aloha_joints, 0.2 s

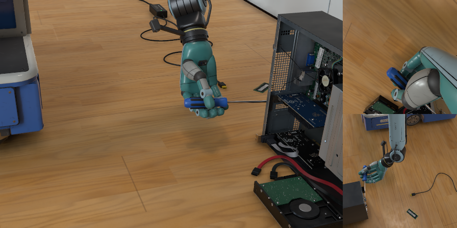R joints -91 94 30 32 -63 44 -38, 434 618 96, 97 3 -26, -26 -4 -97, 5, tips 18 45 147, 25 68 149, 5 68 149, -14 71 145, -32 73 130. Camera 1283 237 573, -83 29 -47, 32 95 3
[-1.582, 1.639, 0.528, 0.561, -1.093, 0.770, -0.658, 0.04, 0.018, 0.045, 0.147, 0.025, 0.068, 0.149, 0.005, 0.068, 0.149, -0.014, 0.071, 0.145, -0.032, 0.073, 0.130]

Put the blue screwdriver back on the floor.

[-1.581, 1.628, 0.542, 0.568, -1.102, 0.765, -0.645, 0.05, 0.018, 0.043, 0.148, 0.025, 0.068, 0.149, 0.005, 0.068, 0.149, -0.014, 0.071, 0.145, -0.032, 0.073, 0.130]
